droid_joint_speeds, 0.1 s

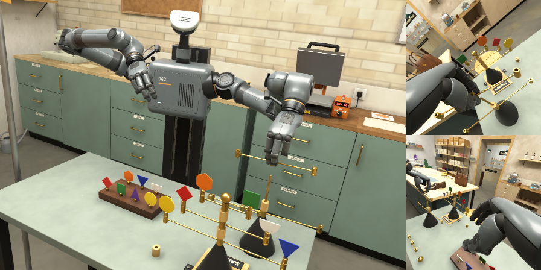R joints 101 79 -71 120 -93 48 -106, 481 16 375, 9 51 -85, 97 16 19, 46, tips 17 16 123, 26 78 124, 6 78 124, -13 40 67. L joints 47 68 -14 83 74 -82 -1, 655 438 294, 1 0 -100, -97 25 -1, 6, tips 16 -35 124, 24 -55 125, 6 -60 124, -13 -42 57. Torso joints 616. Camera 1489 381 645, -92 -16 -35, -21 97 10

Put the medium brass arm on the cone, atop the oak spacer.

[0.00, 0.00, 0.00, 0.01, 0.00, 0.00, 0.01, 0.51, 0.000, 0.000, 0.000, 0.000, 0.000, 0.000, 0.000, 0.000, 0.000, 0.000, 0.000, 0.000, 0.01, -0.01, -0.01, -0.06, 0.00, 0.02, -0.05, 1.00, 0.000, 0.000, 0.000, 0.000, 0.000, 0.000, 0.000, 0.000, 0.000, 0.000, 0.000, 0.000, 0.001]
